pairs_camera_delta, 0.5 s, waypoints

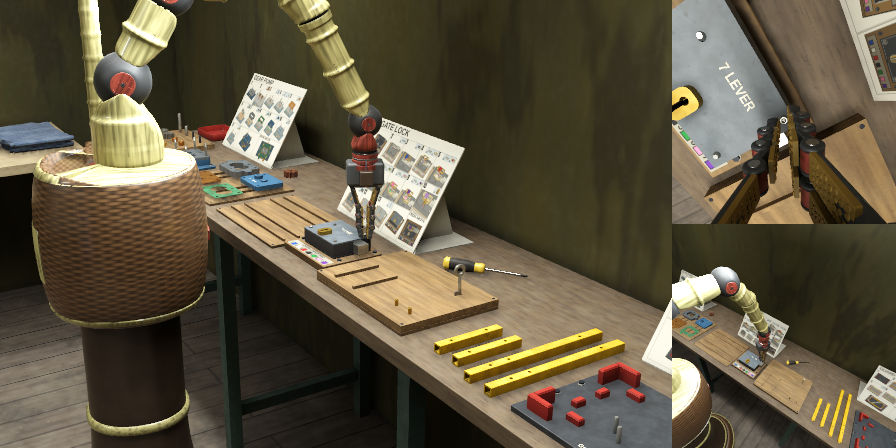R 73 14 2175, 1 94 33, 100 -3 5, 7. Base. Camera 801, -1 -94 -33

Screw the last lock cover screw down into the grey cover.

position x=-6 y=+0 z=+1 rotation rx=+0.3 ry=+48.9 rz=+17.5 grip=+10 | base forward=+0 left=+0 turn_left=+0.0
